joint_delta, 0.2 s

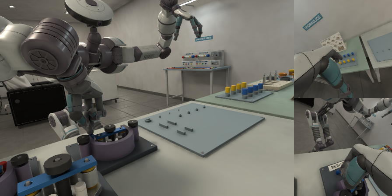R joints 146 80 -114 111 -50 81 95, 537 -382 54, 0 1 -100, -36 93 1, 0, tips 29 53 100, 26 57 153, 9 54 93. L joints 122 78 -43 125 90 -102 44, 536 382 347, 0 0 -100, -100 0 0, 119, tips 22 14 152, 30 -130 154, 6 -130 154. Torso joints 333. Camera 940 -677 241, -55 80 -23, 83 55 -7

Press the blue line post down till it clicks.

R493501497498494494493500t500502499i500504501m500500500 L502495499498498496501500 T499
